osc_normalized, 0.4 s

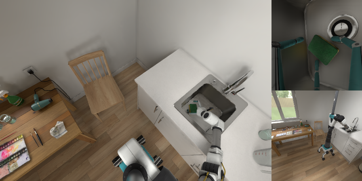R 705 21 778, 38 43 -82, -54 -61 -58, 102, tips 0 -54 199, 51 30 199, -51 30 199. Base. Camera 20 43 1966, 28 35 -89, 77 -64 0

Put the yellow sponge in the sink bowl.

[-0.097, 0.001, 0.498, 0.000, 0.000, 0.000, -0.10, 0.000, 0.000, 0.000, -0.025, -0.018, 0.004, 0.019, -0.021, 0.001, 0.000, 0.000, 0.000]
